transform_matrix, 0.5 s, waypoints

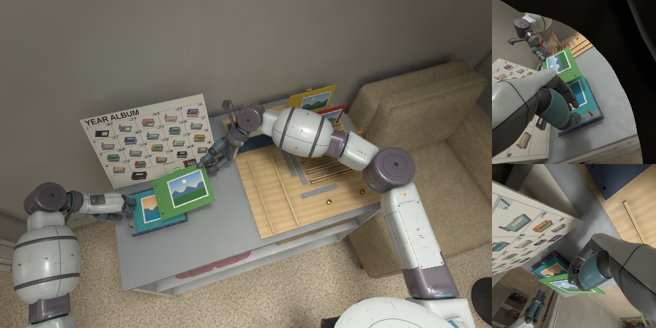R 797 292 145, -38 91 -16, 3 -17 -99, 0, tips 22 48 153, 31 64 154, 7 68 154. L 691 588 102, -1 -5 -100, -15 99 -5, 12, tips 22 -42 153, 30 -74 155, 6 -75 154. Base. Camera 320 239 1080, 43 -9 -90, -22 -98 0
right matrix: 0.925 0.030 -0.379 0.797 0.378 -0.166 0.911 0.292 -0.036 -0.986 -0.165 0.145; gripper: 0.000; thumb: 0.022 0.048 0.153; index: 0.031 0.064 0.154; middle: 0.007 0.068 0.154
left matrix: -0.989 -0.148 -0.015 0.691 -0.147 0.988 -0.051 0.588 0.022 -0.048 -0.999 0.102; gripper: 0.012; thumb: 0.022 -0.042 0.153; index: 0.030 -0.074 0.155; middle: 0.006 -0.075 0.154
base: 0.000 0.000 0.000

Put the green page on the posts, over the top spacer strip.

right matrix: 0.916 -0.099 -0.389 0.789 0.374 -0.142 0.916 0.408 -0.146 -0.985 -0.093 0.122; thumb: 0.025 0.071 0.144; index: 0.029 0.048 0.147; middle: 0.006 0.060 0.150
left matrix: -0.736 -0.677 0.010 0.722 -0.677 0.736 -0.021 0.658 0.007 -0.022 -1.000 0.113; gripper: 0.013; thumb: 0.022 -0.041 0.153
